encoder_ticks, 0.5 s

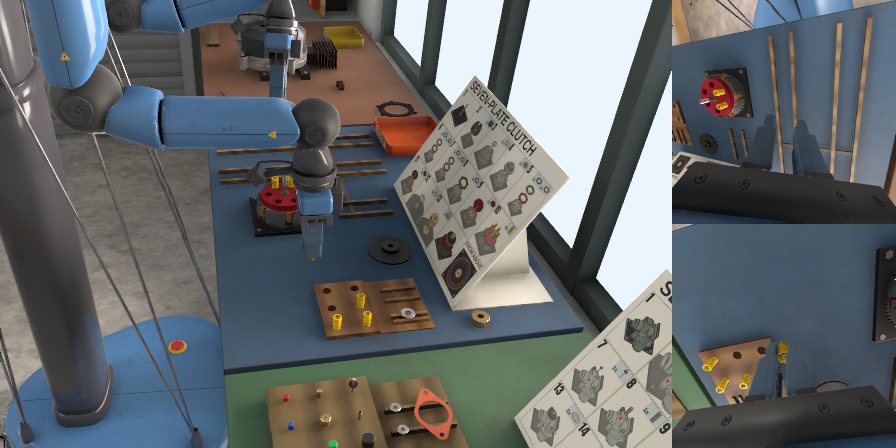R joints 4 -7 97 0 -90 -5, 389 -236 72, 0 -1 -100, -3 100 -1, 12. L joints 7 -10 114 20 -109 -13, 354 176 163, -7 -34 -94, 19 92 -34, 24. Torso joints 832. Base. Camera 295 -1065 697, 13 81 -57, 99 -13 4
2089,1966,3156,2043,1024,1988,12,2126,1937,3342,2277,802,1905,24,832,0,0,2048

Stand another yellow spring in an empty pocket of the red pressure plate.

1838,1927,3214,2048,1004,2239,0,2127,1937,3342,2277,802,1905,24,832,0,0,2048
